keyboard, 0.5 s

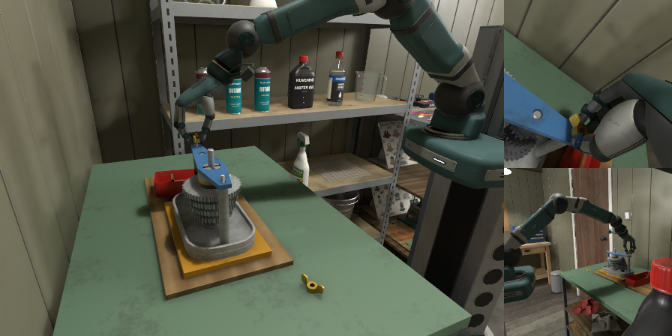R -126 201 672, 0 100 0, -98 0 -21, 10, tips 15 35 124, 23 62 125, 6 59 125. Camera 1176, 0 38 92, 100 -1 0

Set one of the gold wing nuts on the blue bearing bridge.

> f2 x10 thumb -1 -7 3 index 1 3 1 middle 0 2 1
